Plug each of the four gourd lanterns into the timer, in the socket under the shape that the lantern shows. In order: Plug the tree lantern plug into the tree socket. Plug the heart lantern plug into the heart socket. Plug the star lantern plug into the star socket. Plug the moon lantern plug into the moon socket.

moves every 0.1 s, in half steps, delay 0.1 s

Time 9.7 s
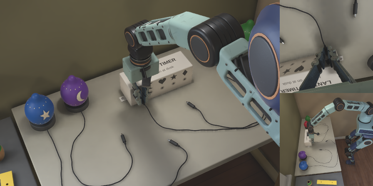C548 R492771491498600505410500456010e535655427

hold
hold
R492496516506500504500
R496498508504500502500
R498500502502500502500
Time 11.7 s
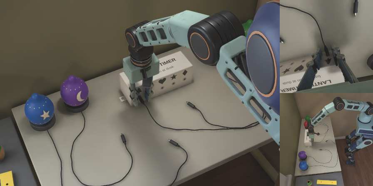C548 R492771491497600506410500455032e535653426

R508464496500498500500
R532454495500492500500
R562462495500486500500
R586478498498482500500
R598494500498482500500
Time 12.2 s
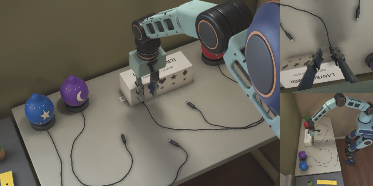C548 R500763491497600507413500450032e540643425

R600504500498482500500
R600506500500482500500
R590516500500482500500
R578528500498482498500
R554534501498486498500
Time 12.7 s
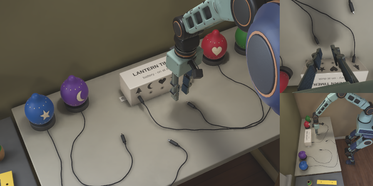C548 R526764491495600506423500436032e557635428

R530532499500490500500
R512518500500494500500
hold
hold
R500500500
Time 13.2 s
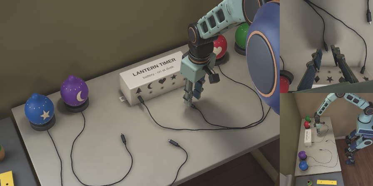C548 R534770491495600505429500430032e562637432

R500502500
R500512500
R500522500
R500528502
R500530502
R502526500
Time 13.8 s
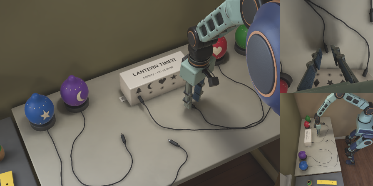C548 R534774491495600505429500430032e561640433

R502518500
R500506502
hold
hold
R500502500500500500490
R500502500500500500490
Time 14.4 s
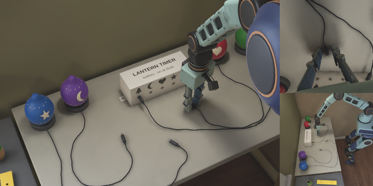C548 R534778491495600505429500430032e561643434

R500502500500500500490
R500502500500500500475
hold
hold
hold
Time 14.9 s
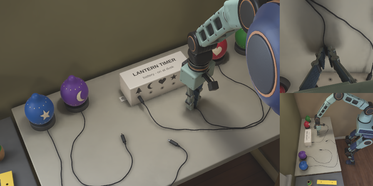C548 R534778491495600505429500430010e561643434

hold
hold
hold
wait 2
R496484500500506500500
R490468502500510500500
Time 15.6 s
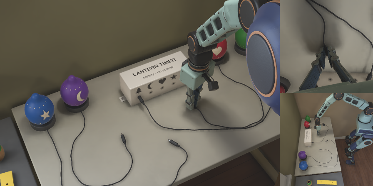C548 R534778491495600505429500430009e561643434

R478452504500514500500
R464446507500518500500
R442458509500520500500
R428480511500520498500
R432508517500520498500
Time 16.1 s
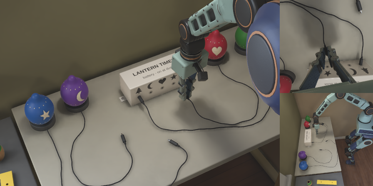C548 R526767493496600506419500441009e556638430

R447522525502518500500
R467526525500516502500
R484520518500514502500
R494512510
hold
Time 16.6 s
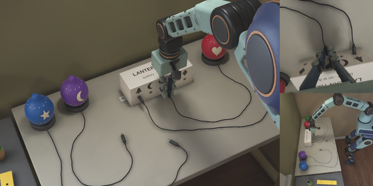C548 R514771498497600505411500455009e547649431

hold
hold
R498498504
R496498508
R496500510
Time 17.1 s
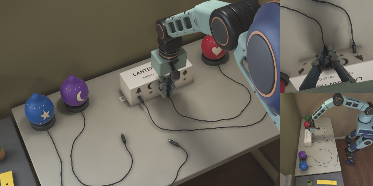C548 R513771499497600506411500455009e547649431

R496500510
R494500510502500500500
R492498516
R490498518
R488496522504500502500
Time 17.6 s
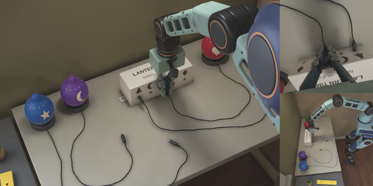C548 R512771500498600504411500455009e546652432

R487496526508500504500
R485496530
R485496532
R483496534510500506500
R483496534510500506500
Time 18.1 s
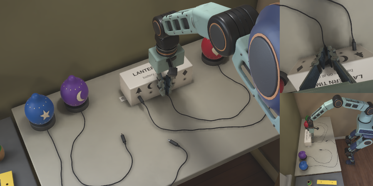C548 R512771501498600504411500455009e546654432

hold
hold
hold
R483494536512500506500
R481492538
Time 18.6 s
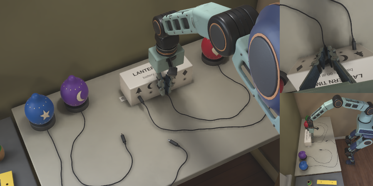C548 R512771501498600505411500455009e546654433

R481492538
hold
hold
R488494524508500504500
R494498512506500504500
R498498504504500502500
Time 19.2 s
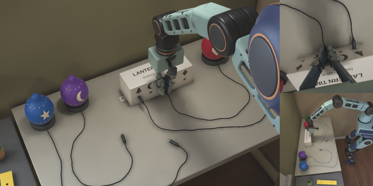C548 R512771502498600505411500455009e546653433

R500500500
R500500498
R500500498500500500500
hold
hold
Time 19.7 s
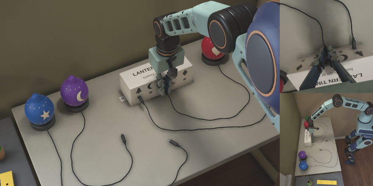C548 R512771502497600506411500455009e546652432

R502500498500500500522
hold
hold
hold
hold
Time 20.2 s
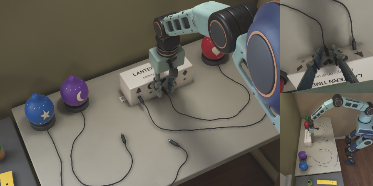C548 R512771501497600506411500455032e546652432

hold
R500482498
R502464492500498500500
R505456470500492500500
R509460446498484500500
R508474424500480500500
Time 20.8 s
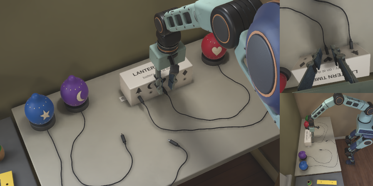C548 R513765498497600506412500453032e547645430

R510492410500478500500
R510502404498478500500
R512504406498480498500
R512504404498478498500
R510506406498478500500
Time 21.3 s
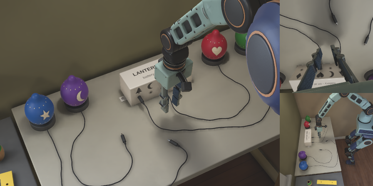C548 R516763472496600506424501435032e550625418

R510516416498480500500
R509528430498480500500
R503532454498482500500
R501530474498488498500
R502518488500492498500
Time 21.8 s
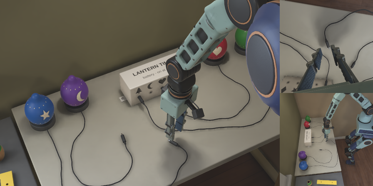C548 R518768454494600505436500423032e550623416

hold
hold
R500500502
R500502502
R500512500
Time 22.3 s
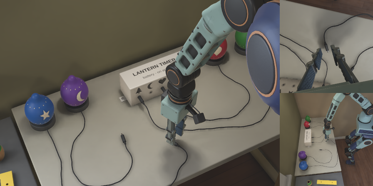C548 R518770453495600505439501421032e549624416

R500522500
R500528500
R500530500
R500526500
R500518502
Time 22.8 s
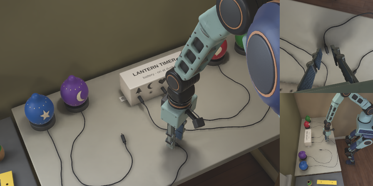C548 R518776453495600504439501421032e547628419

R500508500
hold
R500502500
hold
R500502500500502500468
hold
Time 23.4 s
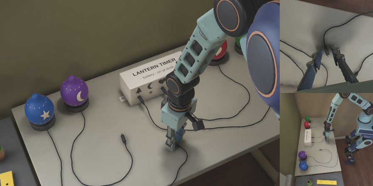C548 R518778453495600504439500421030e546630420

R500502502500500500500
hold
hold
hold
hold
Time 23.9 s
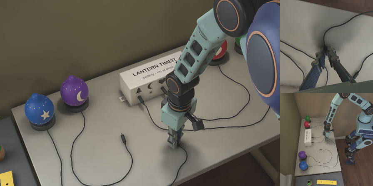C548 R518778453495600504439500421010e546630420

hold
R500482504500504500500
R500462512500510500500
R505446532500516500500
R509446554500518500500
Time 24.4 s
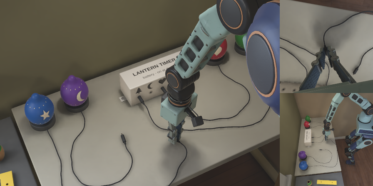C548 R518771456495600505433501426010e548626418

R514462574500518500500
R516484588500518500500
R516498594500518500500
R516500596500520500500
R516500596502520500500
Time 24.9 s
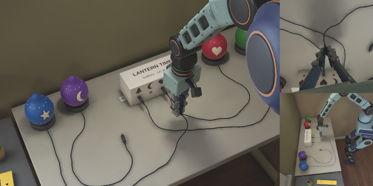C548 R522766480496600504421500439010e553631425

R516504594502518500500
R510514586502518500500
R502522578502518502500
R493524554502516500500
R493522532502512500500
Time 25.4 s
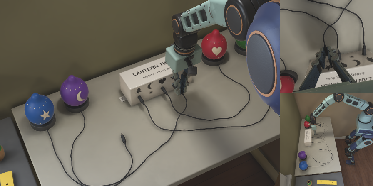C548 R524770501497600505412500453010e553647433

R492514512
hold
hold
hold
R498500504
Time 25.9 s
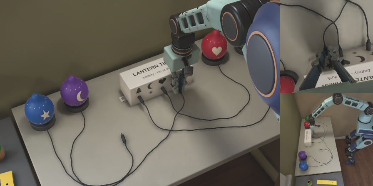C548 R523771503497600506411500455009e552649434

R496500510500502500500
R494500512
R494500510
R494500512
R492498516504500502500
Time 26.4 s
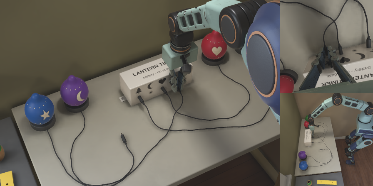C548 R522771505497600505410500456009e552652435

R490496520
R487496526
R485494532508498504500
R483494536
R481494538512500506500
